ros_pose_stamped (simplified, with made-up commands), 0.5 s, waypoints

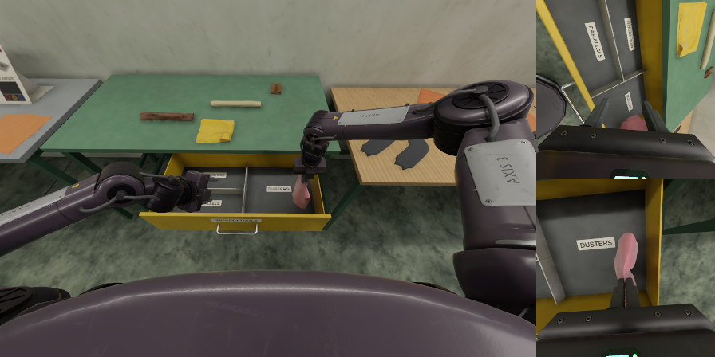R 530 -150 877, 0 0 -100, -1 -100 0, 3. L 432 193 970, 54 -20 -82, 77 -29 57, 60. Base. Head 0 56. Camera 126 1 1493, 56 0 -83, 0 -100 0
right_pose: {position: {x: 0.5299, y: -0.1503, z: 0.8765}, orientation: {x: 1.000, y: -0.005, z: 0.000, w: 0.002}}
right_gripper: {position: 0.0033}
left_pose: {position: {x: 0.4315, y: 0.1928, z: 0.9699}, orientation: {x: 0.784, y: 0.542, z: 0.171, w: 0.248}}
left_gripper: {position: 0.0597}
base: {forward: 0.0000, left: 0.0000, turn_left: 0.000}
head: {pan: -0.002, tilt: 0.979}

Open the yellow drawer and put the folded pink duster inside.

right_pose: {position: {x: 0.5316, y: -0.1506, z: 0.8766}, orientation: {x: 1.000, y: -0.004, z: -0.001, w: 0.002}}
right_gripper: {position: 0.0000}
left_pose: {position: {x: 0.4332, y: 0.1913, z: 0.9688}, orientation: {x: 0.784, y: 0.543, z: 0.171, w: 0.248}}
base: {forward: 0.0002, left: 0.0000, turn_left: 0.000}
